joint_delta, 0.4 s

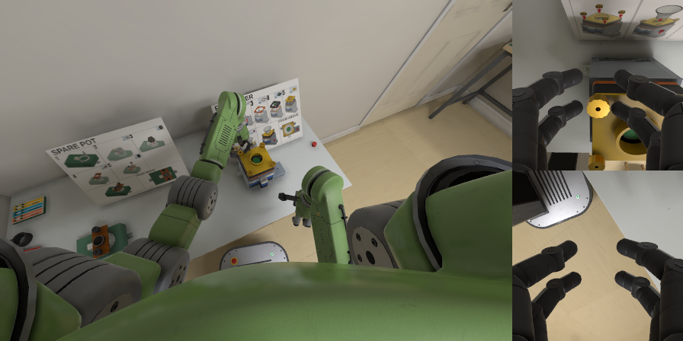R joints -2 -48 33 132 112 157 132, 237 -194 184, 0 0 -100, 95 -32 0, 37, tips 18 -27 146, 18 26 147, -18 26 146, -18 -26 146. L joints -24 13 49 36 138 122 -94, 549 -11 161, 0 0 -100, 25 -97 0, 29, tips 19 23 146, 18 -22 147, -18 -23 147, -18 23 146. Torso joints 809. Base. Camera 94 -11 855, 44 -7 -89, -17 -99 0

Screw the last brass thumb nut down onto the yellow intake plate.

R500500500500500500500501t500499501i500500500m500499500r500501500 L507478462593468552973501t500500500i500500500m500501500r500500500 B500500500
